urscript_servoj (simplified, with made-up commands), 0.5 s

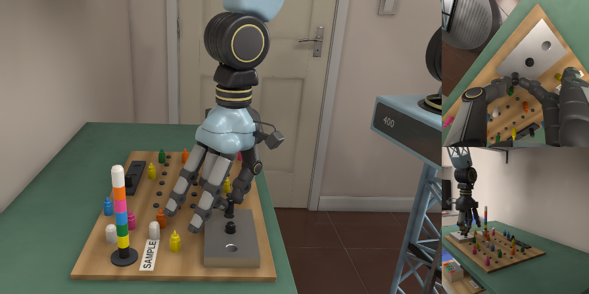R joints 8 25 11 132 -11 23 -18, 528 14 75, 0 1 -100, 87 50 0, 12, tips 0 -19 176, 30 103 173, 0 17 178, -30 109 170. Torso joints 506. Camera 679 599 425, -20 -90 -39, -98 21 3
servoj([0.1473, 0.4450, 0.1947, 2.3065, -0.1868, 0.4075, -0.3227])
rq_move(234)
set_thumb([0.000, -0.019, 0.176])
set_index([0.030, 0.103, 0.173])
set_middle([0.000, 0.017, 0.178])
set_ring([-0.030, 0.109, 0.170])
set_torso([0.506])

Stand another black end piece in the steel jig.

servoj([0.1371, 0.4659, 0.1838, 2.3089, -0.1959, 0.3821, -0.3133])
rq_move(255)
set_thumb([0.000, -0.012, 0.173])
set_index([0.030, 0.109, 0.169])
set_middle([0.000, 0.006, 0.174])
set_ring([-0.030, 0.109, 0.169])
